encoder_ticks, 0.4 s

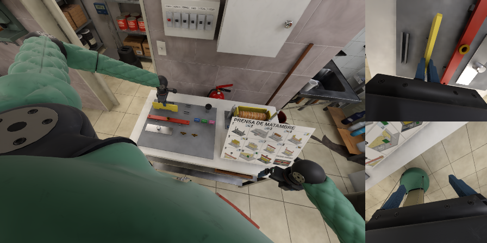R joints -5 55 -26 138 44 -97 51, 411 -303 162, 0 0 -100, 0 -100 0, 110. L joints 75 67 -114 105 72 -56 -27, 622 464 83, 0 -1 -100, -95 -31 0, 7. Torso joints 930. Base. Head 29 57. Camera 121 35 855, 47 26 -84, 48 -88 0
1989,2676,1753,3616,2553,943,2633,110,2903,2809,754,3243,2868,1415,1737,7,930,0,0,2048,2373,2700

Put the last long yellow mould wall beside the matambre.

1988,2676,1753,3616,2553,943,2633,110,2942,2824,774,3290,2885,1358,1751,0,930,0,0,2048,2373,2700
